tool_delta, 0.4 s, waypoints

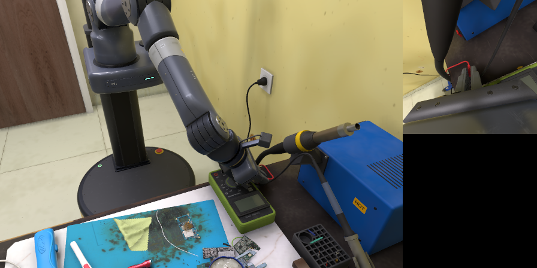R 147 520 542, 61 76 21, 20 12 -97, 8. Camera 541, -1 58 82, 100 1 0

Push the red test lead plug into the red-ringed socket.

R518490480500500500492
